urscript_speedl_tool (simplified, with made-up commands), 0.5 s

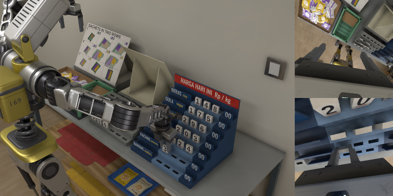R 61 963 1138, 11 99 11, 71 0 -71, 29. L -393 573 1614, 0 100 0, 88 0 -47, 110. Base. Camera 1043, -1 53 85, 100 2 0

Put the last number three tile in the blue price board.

right: speedl(in_tool([-0.001, 0.000, 0.004, 0.00, 0.00, 0.00]), a=5)
right: rq_move(154)
left: speedl(in_tool([0.000, 0.000, 0.000, 0.00, 0.00, 0.00]), a=5)
left: rq_move(0)
set_base([0.000, 0.000, 0.000])
